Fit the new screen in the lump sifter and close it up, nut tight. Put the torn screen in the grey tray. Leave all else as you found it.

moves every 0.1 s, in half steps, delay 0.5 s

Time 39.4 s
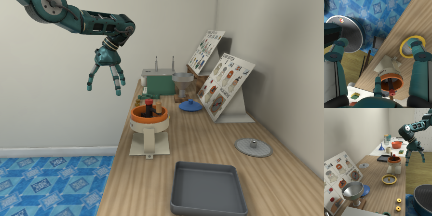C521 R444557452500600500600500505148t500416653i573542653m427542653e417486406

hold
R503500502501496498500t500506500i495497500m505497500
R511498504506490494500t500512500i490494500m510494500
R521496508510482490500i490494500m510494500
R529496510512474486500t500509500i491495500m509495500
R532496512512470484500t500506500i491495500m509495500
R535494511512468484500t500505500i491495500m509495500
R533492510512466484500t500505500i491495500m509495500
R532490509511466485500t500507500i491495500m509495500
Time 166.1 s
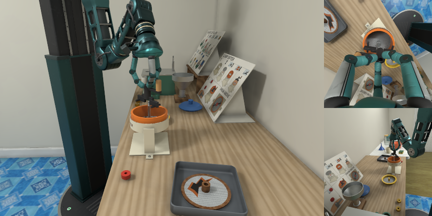C521 R485545418500600500464500593015t500490647i517510651m485509650e440530467

R498560501i473490484m525491485
R498548501i473490483m525491484
R500530500i473490483m525491484
R500514500i473490483m525491484
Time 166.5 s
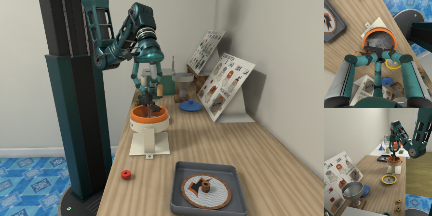C521 R486550418500600500464500593015t500490647i517510651m485509651e438530469

R498506501i474490484m525491485
Ri474490485m525491486
Ri474490485m525491486
Rt500504498i474490485m525491486
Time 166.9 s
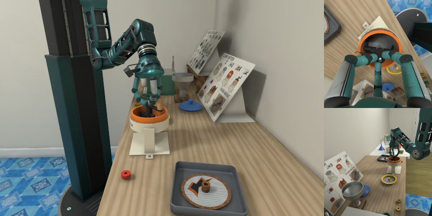C521 R486562418500600500464500593015t500490647i517510651m485509651e433531473

Rt500502499i486495494m513495494
Rt500500501i499500500m501500500
Rt500499500i501500500m499500500
Rt500498500i501501500m499501500
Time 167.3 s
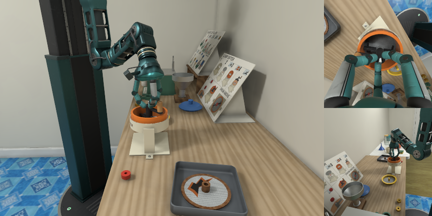C521 R486563418500600500464501593015t500490647i517510651m485509650e433531474

Rt500497500i501501499m499501499
Rt500496501i502501500m498501500
Rt500488504i505503500m495503500
Rt500482506i505503501m493504501
Rt500479507i503502501m495503501
Rt500479507
R502496499t500480506m499500501
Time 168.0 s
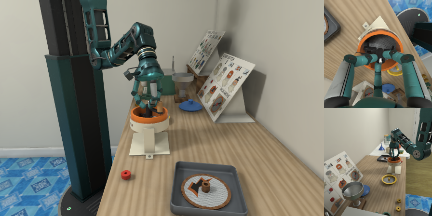C521 R486563418500600500464500593019t500490646i519511652m482510651e433531474

R502480499t500482506
R503462497t500494503
R502452499t500507499
R494450487500504500500t500512496i494496498m506496498
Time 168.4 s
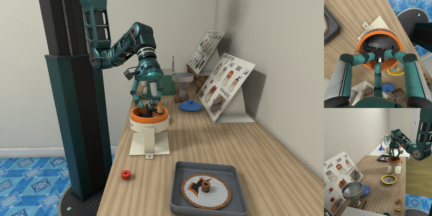C521 R485563418501600499464501593033t500480648i524514652m477513651e433531474

R484450462500512500500t500508498i501500500m499500500
R475462432500518500500
R471484412501524502500m497502501
R469506406501526502500
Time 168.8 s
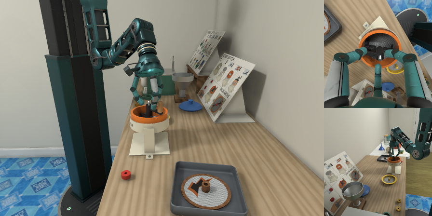C521 R486559418500600500464500593047t500460655i524514652m476514652e434531473

R468520407500524500500
R470538416497522500500
R475558430498518501500
R479574440498514501500
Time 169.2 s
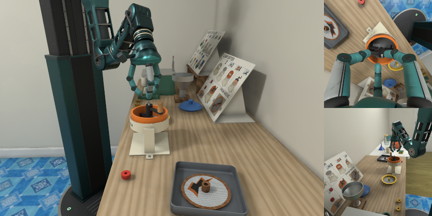C521 R483549411501600500471501596038t500471652i523513652m477513652e440530466

R483582444497510500500
R482586447497510500500
R485588450497510500500
R487580459497508500500
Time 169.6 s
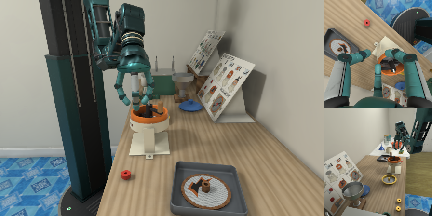C521 R476553391500600501488499599040t500471653i525514652m476514652e443528456

R490562469
R495540481497502500500
R496518493
R500504500
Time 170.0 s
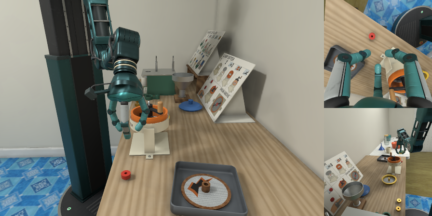C521 R472569379500600501497499600040t500471653i525514652m476514652e442527453

hold
R501500502500500500500
R502512499
R502534499
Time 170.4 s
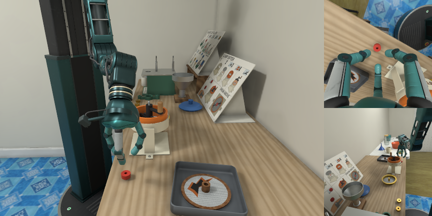C521 R470583371500600501501499600040t500471653i525514652m476514652e442525449

R503552500
R503562500
R503556500
R500540500
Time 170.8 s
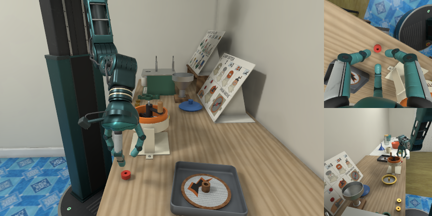C521 R470583371500600500502500600040t500471653i525514652m476514652e442526449

R500522500
hold
hold
hold
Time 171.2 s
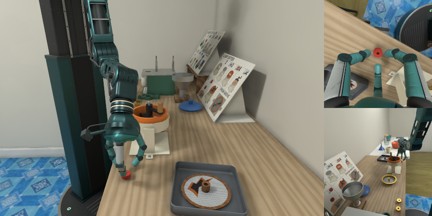C521 R470593371500600500502500600040t500471653i525514652m476514652e443525448

Rt500507499i496497500m504497500
Rt500511499i491495500m509495500
Rt500506498i494496498m506496498
Rt500501500i499500500m501500500
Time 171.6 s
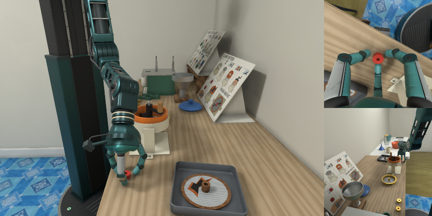C521 R470599371500600500502500600040t500471653i525514652m476514652e444525447

Ri500500501m500500501
Rt500507498i490494496m510494496
Rt500516493i480488489m520488489
Rt500499501i501500500m499500500
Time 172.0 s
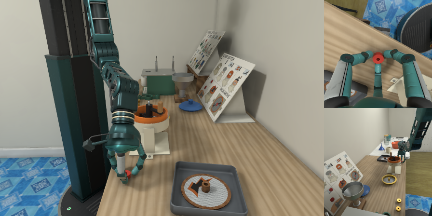C521 R470599371500600500502500600028t500479652i520511652m481511652e444525447

Rt500505498i491495496m509495496
Rt500513494i482490490m518490490
Rt500520489i474485484m526485484
hold
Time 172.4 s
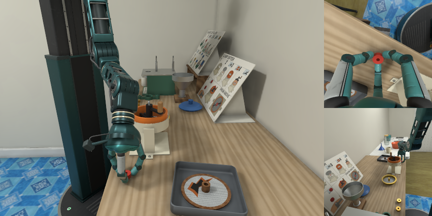C521 R470599371500600500502500600023t500480652i517510652m483510652e443525447

R500496500t500519490m524486484
R500488500i476486485
R500468500
R500444500
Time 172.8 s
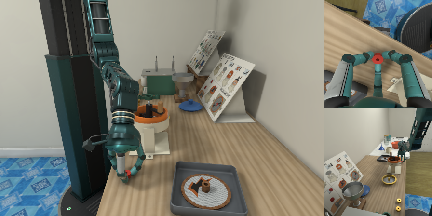C521 R470599371500600500502500600022t500480651i517510651m484509651e443525447

R500434500
R498444501
R500464500
R500484500
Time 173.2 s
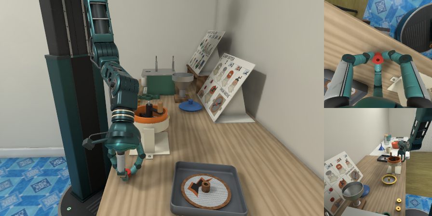C521 R470597371500600500502500600021t500481651i516509651m484509651e443525447

hold
hold
hold
B492500499
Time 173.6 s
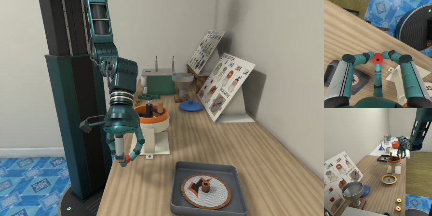C521 R470584371500600500502500600021t500481651i516509651m484509651e443525449

B479500497
B464500496
B453500494
B444500493
B439500492
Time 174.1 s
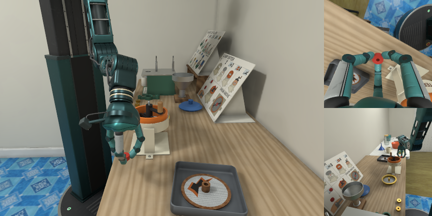C521 R470583371500600500502500600021t500481651i516509651m484509651e443525449

B439501492
B443501492
B451500495
B462500497
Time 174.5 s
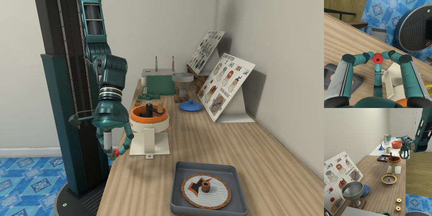C521 R459584378500600500503500600021t500481651i516509651m484509651e432525456

B476500497
hold
hold
R509502495 B500500500
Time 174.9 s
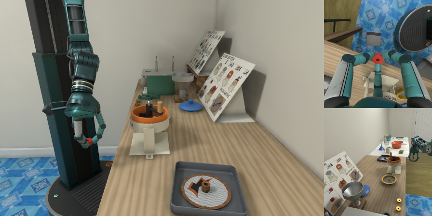C521 R435583393500600500505500600021t500481651i516509651m484509651e411525471

R517488504500496500500
R528468513500490500500
R548448521500482500500
R568436522500478500500
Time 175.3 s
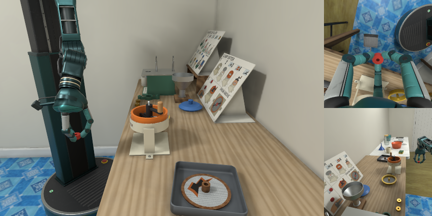C521 R425583400501600500506500600021t500481651i516509651m484509651e401525478

R575432521500476500500
R577432520501476501500
R574432522503476500500
R574430525501476499500
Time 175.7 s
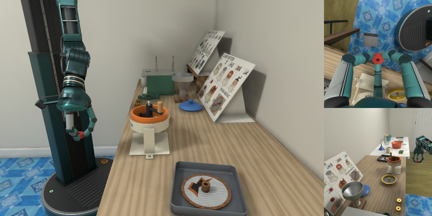C521 R429581401500600500503500600021t500481651i516509651m484509651e402525479

R574430525501476499500
R578434524500474500500
R587456524501474501500
R593482529503474500500
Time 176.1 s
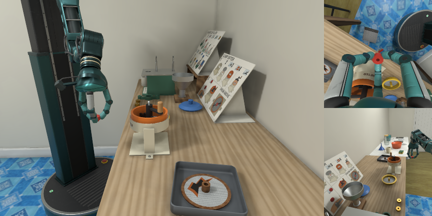C521 R444567405500600499486501599021t500481651i516509651m484509651e408524478

R598498530501474499500
R593506529500474500500
R570520523500480500500
R543528515501486499500
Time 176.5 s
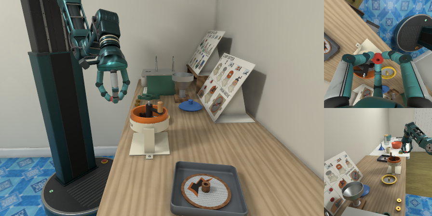C521 R460552411500600500468500595021t500481651i516509651m484509651e416520475

R518520505
hold
R497502500499500499500
hold
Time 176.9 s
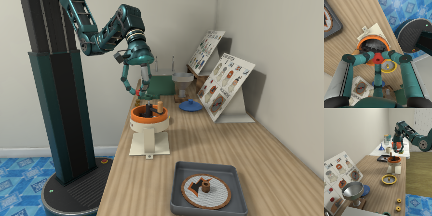C521 R480550417499600500450499587021t500481651i516509651m484509651e426516474

hold
R501506501
R499512501
R497516503
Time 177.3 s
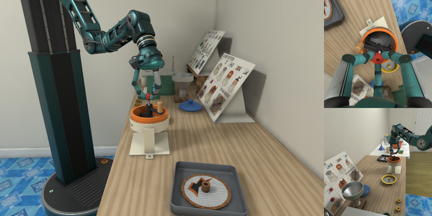C521 R486554419499600501445499583021t500481651i516509651m484509651e428515474

R499514501
R499512501
R499514501i477485485m523486485
hold
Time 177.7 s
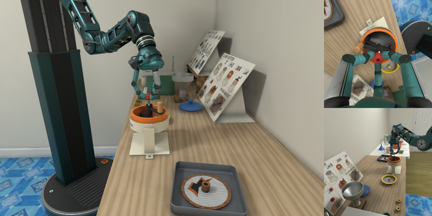C521 R486555419499600500445500583021t500481651i516509651m484509651e428515474

R499514501
hold
R499514501
hold
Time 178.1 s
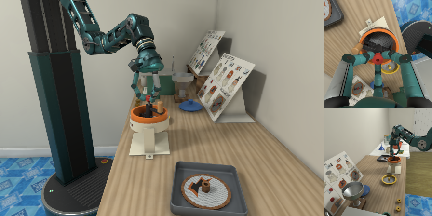C521 R485556419500600500445500583021t500481651i516509651m484509651e427515475

R500512500
R501510501
hold
R500510503
hold
R498510504
R497510503
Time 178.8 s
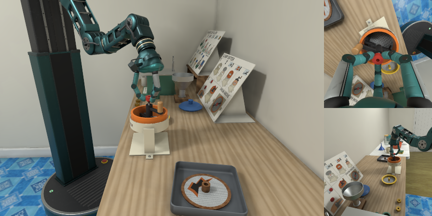C521 R485556419500600500445500583021t500481651i516509651m484509651e427515475

Rt500519490i477485486m523486486
R496510501i477485486m523486486
Ri477485486m523486486
R497512500i477485486m523486486
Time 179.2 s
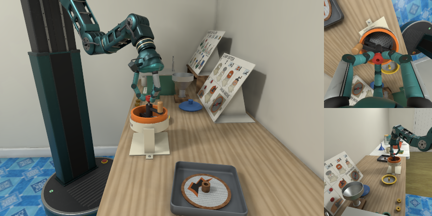C521 R485556419500600500445500583021t500481651i516509651m484509651e427516475

R499512499i477485486m523486486
Ri477485486m523485486
R499510499i477485486m523485486
R501510499i477485486m523485486
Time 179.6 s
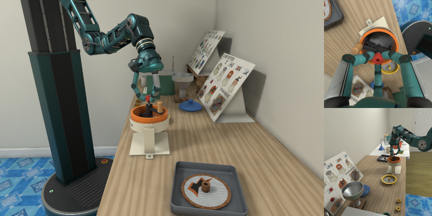C521 R485556419500600500445500583021t500481651i516509651m484509651e427516475

Ri477485486m523485486
R501510501i477485485m523485485
Ri477485485m523485485
R499512501i477485485m523485485
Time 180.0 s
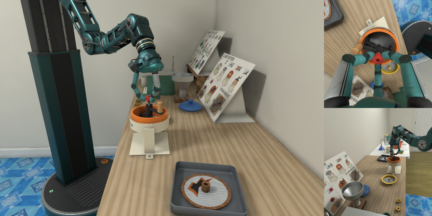C521 R485556419500600500445500583021t500481651i516509651m484509651e427516475

R499514501i477485486m523485486
Ri477485486m523485486
R499514501i477485486m523485486
Ri477485486m523485486
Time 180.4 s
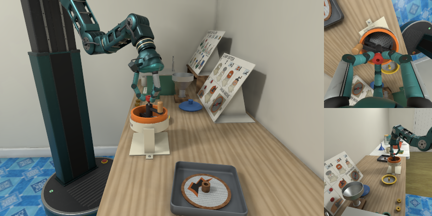C521 R485556419500600500445500583021t500481651i516509651m484509651e427515475

Ri477485486m523485486
Ri477485486m523485486
R501512501i477485486m523485486
R504510502i477485486m523485486
R503510503i477485486m523485486
R501510504i477485486m523485486
R500512506i477485485m523485485
R497512506i477485485m523485485
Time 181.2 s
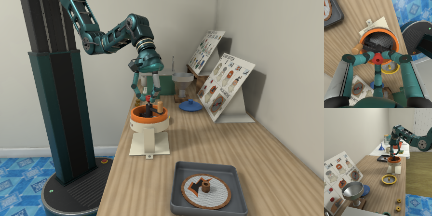C521 R485556419500600500445500583021t500481651i516509651m484509651e427516475

R496510504i477485486m522485486
R494512503i477485486m522485486
R496512501i477485486m523485486
R494512500i478485486m523485486
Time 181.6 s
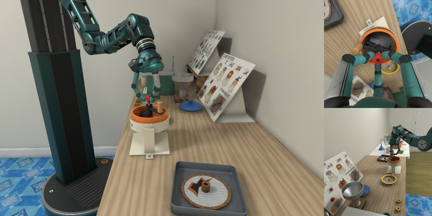C521 R485556419500600500445500583021t500481651i516509651m484509651e427515475

R496512498i478485486m523485486
R497512497i478485486m523485485
Ri478485486m523485485
R500510497i478485486m523485485
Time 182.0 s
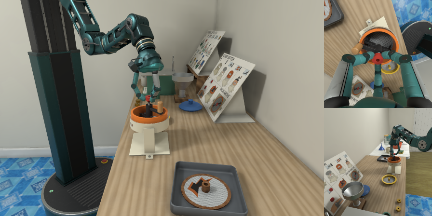C521 R485556419500600500445500583021t500481651i516509651m484509651e427516475

Ri478485486m523485485
R501512499i478485486m523485485
R503510500i478485486m523485485
R503510503i477485486m523485485
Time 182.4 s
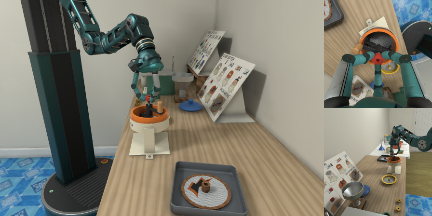C521 R485556419500600500445500583021t500481651i516509651m484509651e427516475

R501512501i477485486m523485486
R499514501i477485486m523485486
Ri477485486m523485486
R499514501i478485486m523485485
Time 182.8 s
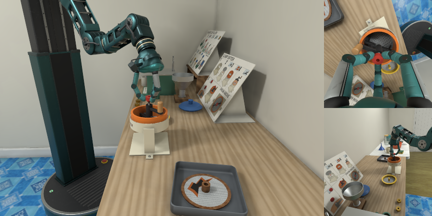C521 R485556419500600500445500583021t500481651i516509651m484509651e427515475

Ri478485486m523485486
Ri478485486m523485486
Ri478485486m523485486
R499510501i478485486m523485485
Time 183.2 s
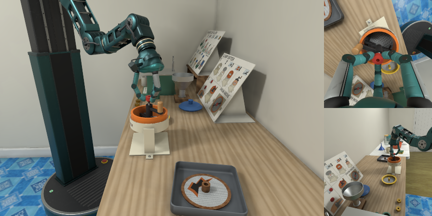C521 R485556419500600500445500583021t500481651i516509651m484509651e427515475

R499508501i478485486m523485485
R499504501i478485486m523485485
R497502503t500520489i478485486m523485485
Ri478485486m523485485
